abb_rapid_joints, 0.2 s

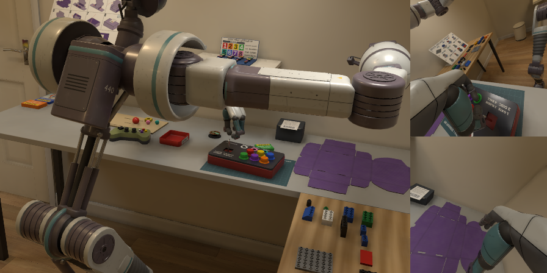R joints 122 84 -90 95 78 -60 23, 713 -635 283, 0 1 -100, 99 -16 0, 119, tips 21 -14 152, 30 130 154, 6 130 155. L joints 102 22 -86 96 106 -67 -57, 588 -144 110, 1 0 -100, 57 82 1, 4, tips 25 -41 130, 27 -76 132, 9 -54 89. Torso joints 439. Base. Camera -881 -785 729, 83 43 -36, 48 -88 5
T_ROB_R: MoveAbsJ [122.1,84.0,-90.1,94.6,77.6,-60.2,23.1], vmax, fine, tool0;
T_ROB_R: g_MoveTo 119.0;
T_ROB_R: Set_thumb [21.3,-13.6,151.9];
T_ROB_R: Set_index [29.9,129.6,153.6];
T_ROB_R: Set_middle [5.8,130.3,154.5];
T_ROB_L: MoveAbsJ [102.0,21.6,-86.2,96.0,105.6,-67.1,-57.0], vmax, fine, tool0;
T_ROB_L: g_MoveTo 3.8;
T_ROB_L: Set_thumb [25.0,-41.0,130.3];
T_ROB_L: Set_index [26.8,-76.5,132.2];
T_ROB_L: Set_middle [9.0,-54.0,88.6];
Set_torso [439.0];
Set_base [0.0,0.0,0.0];

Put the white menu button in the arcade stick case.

T_ROB_R: MoveAbsJ [122.1,84.0,-90.1,94.5,77.6,-60.1,23.0], vmax, fine, tool0;
T_ROB_R: Set_thumb [21.2,-13.5,151.9];
T_ROB_L: MoveAbsJ [102.0,29.1,-85.7,100.6,105.9,-65.9,-55.2], vmax, fine, tool0;
T_ROB_L: g_MoveTo 14.3;
T_ROB_L: Set_thumb [23.8,-33.3,133.1];
T_ROB_L: Set_index [25.5,-82.4,135.0];
T_ROB_L: Set_middle [8.9,-54.2,93.0];
Set_base [-0.1,0.1,0.0];
